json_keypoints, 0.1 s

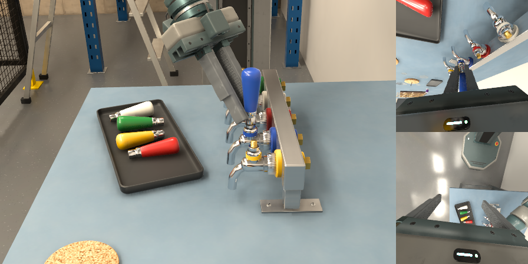R 480 -212 360, 0 0 -100, 0 100 0, 128. L 848 56 110, 42 49 -77, -75 66 0, 18. Camera 1564 72 471, -87 -11 -48, -11 99 -4
{"right": {"points": [479.9, -212.3, 479.7, 479.5, -286.2, 359.7, 479.6, -138.2, 359.8]}, "left": {"points": [797.8, -2.2, 201.9, 834.0, 68.6, 110.1, 862.6, 43.8, 110.0]}}

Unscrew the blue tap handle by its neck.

{"right": {"points": [478.3, -212.6, 480.2, 478.1, -286.5, 360.2, 478.2, -138.5, 360.3]}, "left": {"points": [796.2, -2.7, 204.9, 836.9, 65.1, 113.6, 857.4, 47.4, 113.6]}}
